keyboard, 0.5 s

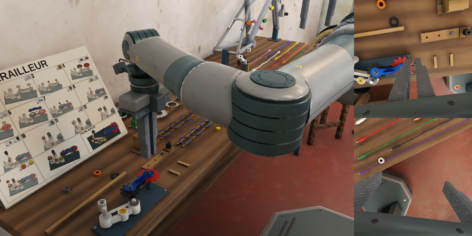R 606 314 1490, 0 100 0, 93 0 37, 128. L -70 450 689, 1 100 1, 56 -1 83, 11. Base. Camera 1323, 0 46 89, 100 0 0

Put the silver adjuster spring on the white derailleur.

L> a68 f8 s87 x3
